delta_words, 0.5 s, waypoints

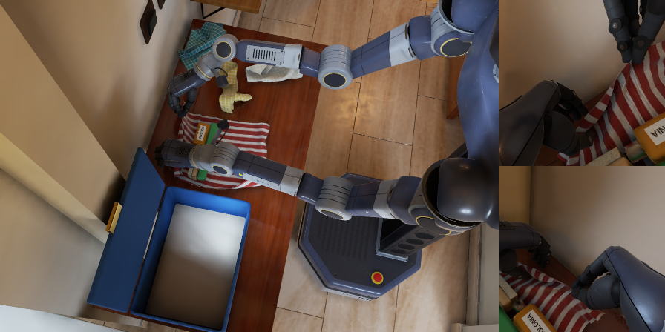R -178 1141 627, -14 91 -38, -96 -22 -17, 0, tips 16 40 125, 21 49 125, 7 46 125, -12 47 121, -28 49 109. L -203 1197 514, -30 94 16, 91 33 -25, 26, tips 15 -25 124, 21 -66 125, 4 -66 125, -12 -63 122, -27 -67 109. Base. Camera 1233, 2 93 37, 100 -2 0

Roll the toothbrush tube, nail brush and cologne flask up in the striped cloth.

R right 0t503532484i498482491m498492495r500500500l500500500 L right 7 down 3 near 1 tipaway 0 close 14t500493500i500508500m500509500r500511500l500510500 B500500500
